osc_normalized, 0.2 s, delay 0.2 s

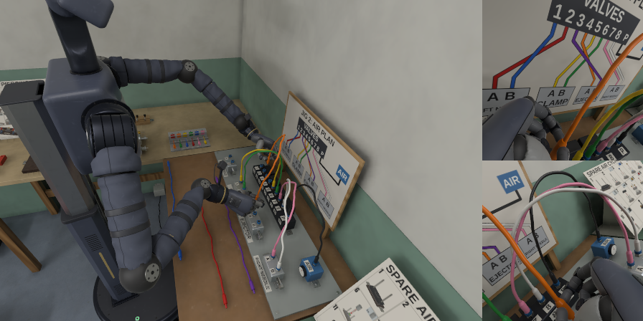R 474 -287 142, 82 23 -53, 28 -96 2, 0, tips 18 35 106, 19 55 108, 6 45 63, -10 43 56, -22 42 51. L 611 -140 164, -30 -78 -55, -93 37 -2, 0, tips 17 -35 105, 19 -56 108, 7 -45 62, -10 -43 56, -22 -42 51. Base. Camera 97 -815 843, 38 68 -63, 89 -46 4

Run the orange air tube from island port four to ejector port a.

[0.002, 0.000, -0.051, 0.016, -0.032, -0.009, 0.99, 0.000, 0.000, 0.000, 0.000, 0.000, 0.000, 0.000, 0.000, 0.000, 0.000, 0.000, 0.000, 0.000, 0.000, 0.000, -0.007, -0.049, -0.086, -0.031, 0.023, -0.006, 0.99, 0.001, 0.007, 0.002, 0.000, 0.000, 0.000, 0.000, 0.000, 0.000, 0.000, 0.000, 0.000, 0.000, 0.000, 0.000, 0.000, 0.000, 0.000]
